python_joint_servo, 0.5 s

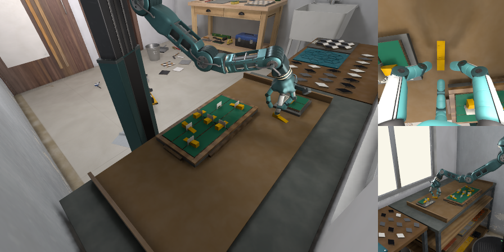R joints 10 46 59 23 -72 144, 666 -67 57, 0 0 -100, -91 -42 0, 44, tips 0 -31 152, 26 15 152, -26 15 153. Torso joints 636. Base. Camera 521 -842 563, -26 72 -64, 96 28 -7
arm.servo_j([0.182, 0.796, 1.027, 0.401, -1.249, 2.507])
arm.gripper.move(0.044)
arm.move_thumb(0.000, -0.031, 0.152)
arm.move_index(0.026, 0.015, 0.152)
arm.move_middle(-0.026, 0.015, 0.153)
torso.move(0.636)
base.move(0.000, 0.000, 0.000)

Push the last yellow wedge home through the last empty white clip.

arm.servo_j([0.181, 0.785, 0.932, 0.415, -1.150, 2.467])
arm.gripper.move(0.026)
arm.move_thumb(0.000, -0.022, 0.153)
arm.move_index(0.019, 0.011, 0.152)
arm.move_middle(-0.016, 0.009, 0.153)
